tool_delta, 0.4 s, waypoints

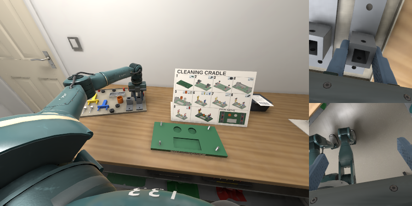R 431 137 -13, 0 100 0, 83 0 -55, 110. L -110 413 596, 0 100 0, 99 0 14, 36. Base. Head 34 37. Camera 459, 0 60 80, 100 0 0

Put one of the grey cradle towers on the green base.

R501499500 L495502476501499499464 B500500500 E499500
